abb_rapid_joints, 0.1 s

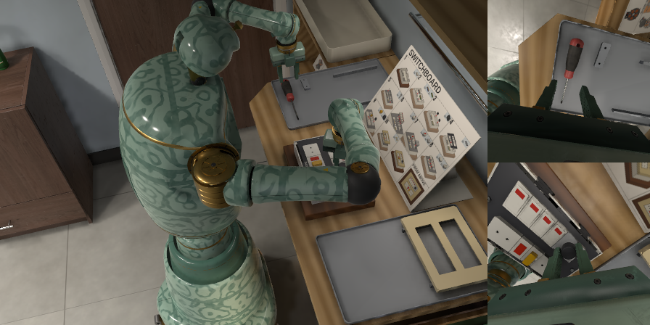R joints 102 25 -102 106 117 -94 52, 452 -69 102, 0 0 -100, 85 -53 0, 27. L joints 76 78 -72 121 116 -106 -15, 409 370 110, 0 0 -100, 100 -2 0, 44. Torso joints 267. Base. Camera 85 -1005 1242, 6 67 -74, 97 -21 -11
T_ROB_R: MoveAbsJ [102.1,24.5,-101.7,106.2,116.6,-94.5,52.1], vmax, fine, tool0;
T_ROB_R: g_MoveTo 26.7;
T_ROB_L: MoveAbsJ [76.2,77.7,-71.8,120.5,116.2,-106.0,-15.3], vmax, fine, tool0;
T_ROB_L: g_MoveTo 44.2;
Set_torso [266.6];
Set_base [0.0,0.0,0.0];

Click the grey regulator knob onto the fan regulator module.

T_ROB_R: MoveAbsJ [102.2,24.6,-101.7,106.2,116.7,-94.5,52.1], vmax, fine, tool0;
T_ROB_R: g_MoveTo 41.7;
Set_base [-0.1,0.0,0.0];
